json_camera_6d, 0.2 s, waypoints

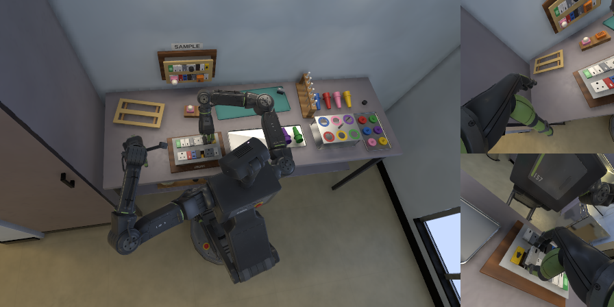R -112 -98 1434, -11 41 90, 19 90 -39, 39, tips 15 19 124, 23 74 125, 5 74 125, -10 42 56, -22 42 51. L -375 -3 1146, -11 42 90, 40 85 -35, 96, tips 15 12 123, 21 -106 124, 4 -106 125, -13 -107 122, -28 -104 102. Base. Camera 1377, 11 -42 -90
{"right": {"position": [-0.112, -0.098, 1.434], "rotation": [0.976, -0.130, 0.175, 0.190, 0.901, -0.389], "gripper": 0.039, "thumb": [0.015, 0.019, 0.124], "index": [0.023, 0.074, 0.125], "middle": [0.005, 0.074, 0.125], "ring": [-0.010, 0.042, 0.056], "little": [-0.022, 0.042, 0.051]}, "left": {"position": [-0.375, -0.003, 1.146], "rotation": [0.908, -0.326, 0.262, 0.404, 0.846, -0.347], "gripper": 0.096, "thumb": [0.015, 0.012, 0.123], "index": [0.021, -0.106, 0.124], "middle": [0.004, -0.106, 0.125], "ring": [-0.013, -0.107, 0.122], "little": [-0.028, -0.104, 0.102]}, "base": [0.000, 0.000, 0.000]}

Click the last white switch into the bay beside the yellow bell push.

{"right": {"position": [-0.112, -0.098, 1.437], "rotation": [0.976, -0.125, 0.177, 0.187, 0.901, -0.392], "gripper": 0.025, "thumb": [0.020, 0.064, 0.105], "index": [0.021, 0.049, 0.118], "middle": [0.005, 0.050, 0.116], "ring": [-0.010, 0.043, 0.056], "little": [-0.021, 0.041, 0.052]}, "left": {"position": [-0.374, -0.004, 1.146], "rotation": [0.908, -0.326, 0.264, 0.404, 0.847, -0.346], "gripper": 0.096, "thumb": [0.015, 0.012, 0.123], "index": [0.021, -0.106, 0.124], "middle": [0.004, -0.106, 0.125], "ring": [-0.013, -0.107, 0.122], "little": [-0.028, -0.104, 0.102]}, "base": [0.000, 0.000, 0.000]}
